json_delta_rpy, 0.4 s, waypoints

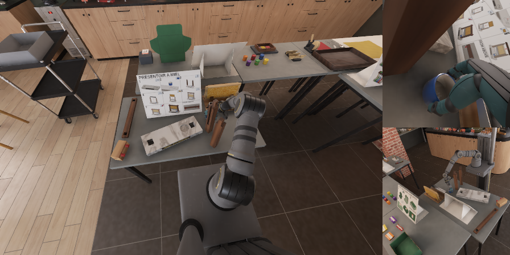R 549 -77 28, 0 0 -100, 50 87 0, 54, tips 13 5 105, 18 72 106, 4 72 105. Base. Camera 9 148 771, 54 -8 -84, -15 -99 0

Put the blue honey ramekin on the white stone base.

{"arm": {"position": {"x": -0.1, "y": -0.1, "z": 0.0}, "grip": 0.45, "thumb": {"thumb_x": 0.9, "thumb_y": 18.1, "thumb_z": -1.9}, "index": {"index_x": 0.2, "index_y": -11.5, "index_z": -1.0}, "middle": {"middle_x": -0.1, "middle_y": -7.6, "middle_z": -0.8}}, "base": {"forward": -0.1, "left": -0.1, "turn_left": 0.0}}
